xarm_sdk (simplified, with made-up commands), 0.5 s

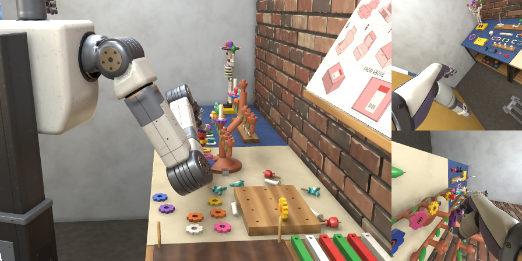R 515 -321 185, 49 -57 -66, 74 67 -2, 24, tips 15 19 124, 15 72 126, 6 44 64, -10 41 58, -21 41 52. L 549 299 587, 0 0 -100, -100 0 0, 96, tips 15 12 123, 21 -106 124, 4 -106 125, -13 -107 122, -28 -104 102. Base. Camera -920 -696 601, 93 26 -28, 27 -96 -1
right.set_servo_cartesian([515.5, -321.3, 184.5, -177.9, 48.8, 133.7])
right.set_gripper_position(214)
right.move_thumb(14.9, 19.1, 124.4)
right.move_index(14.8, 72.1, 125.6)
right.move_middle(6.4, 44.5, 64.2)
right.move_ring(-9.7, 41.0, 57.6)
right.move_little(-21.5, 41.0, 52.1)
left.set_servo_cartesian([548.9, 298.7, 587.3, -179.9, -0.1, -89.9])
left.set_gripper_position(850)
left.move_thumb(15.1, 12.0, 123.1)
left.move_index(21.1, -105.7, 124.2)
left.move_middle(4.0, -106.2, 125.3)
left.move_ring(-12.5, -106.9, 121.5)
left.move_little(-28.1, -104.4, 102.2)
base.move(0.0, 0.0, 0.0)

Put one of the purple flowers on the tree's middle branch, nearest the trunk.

right.set_servo_cartesian([563.6, -384.9, 201.0, -179.6, 45.3, 132.0])
right.set_gripper_position(81)
right.move_thumb(15.6, 27.4, 123.2)
right.move_index(15.8, 63.5, 124.3)
right.move_middle(6.4, 44.5, 63.2)
right.move_ring(-10.3, 42.5, 56.0)
right.move_little(-21.1, 40.9, 52.2)
left.set_servo_cartesian([548.9, 298.9, 587.6, -179.9, -0.1, -89.9])
base.move(0.0, -0.1, 0.0)
